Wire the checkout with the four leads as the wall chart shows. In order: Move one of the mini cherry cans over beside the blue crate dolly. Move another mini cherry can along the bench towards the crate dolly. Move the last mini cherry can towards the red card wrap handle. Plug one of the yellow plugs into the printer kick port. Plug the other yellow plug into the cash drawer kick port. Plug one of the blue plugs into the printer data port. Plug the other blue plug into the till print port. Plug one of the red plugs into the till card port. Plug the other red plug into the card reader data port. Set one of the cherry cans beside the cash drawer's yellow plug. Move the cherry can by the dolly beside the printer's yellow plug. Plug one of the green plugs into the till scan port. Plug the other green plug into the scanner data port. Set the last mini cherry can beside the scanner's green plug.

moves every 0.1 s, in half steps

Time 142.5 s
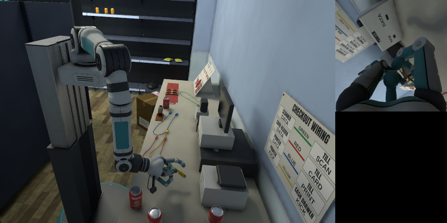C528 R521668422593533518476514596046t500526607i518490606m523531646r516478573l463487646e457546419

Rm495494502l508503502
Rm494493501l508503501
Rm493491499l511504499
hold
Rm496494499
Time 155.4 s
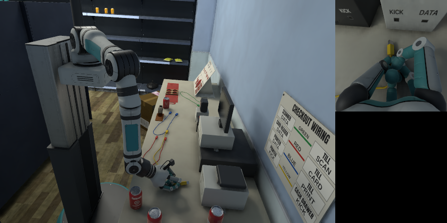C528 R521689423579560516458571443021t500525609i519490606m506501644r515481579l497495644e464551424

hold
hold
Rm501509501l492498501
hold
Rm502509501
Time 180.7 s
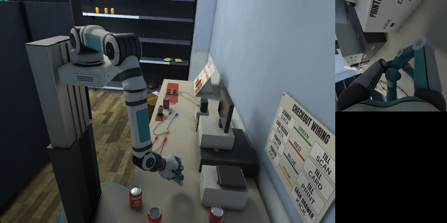C528 R525674428565563544424556532025t500523612i519490606m513508636r515481581l503501629e465538425

R499508504487492494500
R499506502487492497500
R499504502490494497500
R497502503494496498500
R497500503
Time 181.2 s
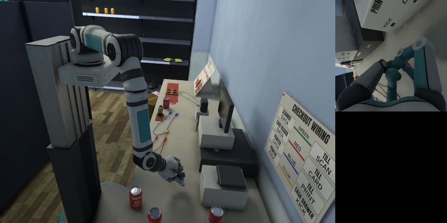C528 R525676428564564542424562522025t500523611i519490606m513508636r515481582l503501629e466538425

hold
hold
Rl511504487
hold
R499498502
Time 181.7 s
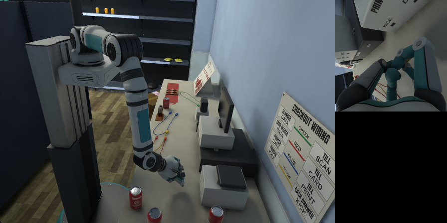C528 R525676428564565542424562521025t500523612i519490606m513508636r515481581l503501629e466538425

hold
hold
hold
R499496502504504501500
R499492502512508502500
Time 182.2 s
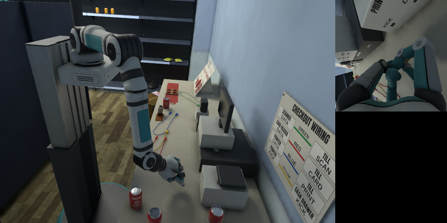C528 R525676428564564542424561523025t500523611i519490606m513508636r515481581l503501629e466538425

R498490499515510504500
R498490499515510504500
R500490500515512504500l511504487
R500490500515510504500
R500490500515510504500
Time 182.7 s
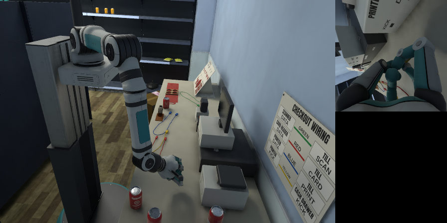C528 R526674428566561544425554538026t500523611i519490606m513508636r515481581l503501629e465538425

R498490499515510504500
R497492500515510504500
R499492502515508504500
R499492502515508504500
R500492500512506505500
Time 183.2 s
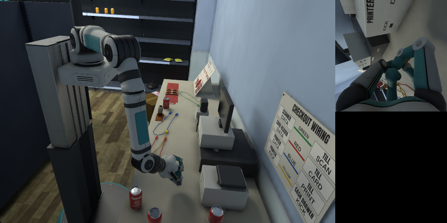C528 R526672428567557547427544552026t500523612i519490606m513508636r515481581l503501629e464539424

R499494502506504502500
hold
Rl511504487
hold
hold
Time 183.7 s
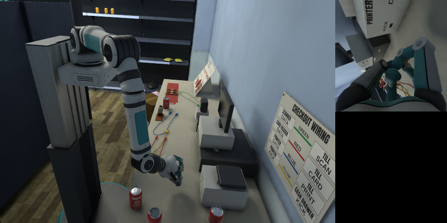C528 R526671428567557547427542554026t500523611i519490606m513508636r515481582l503501629e464539424

hold
Rm490496500l503501502
Rl498500505
Rm491496500l498500505
Rm492495500l497499505
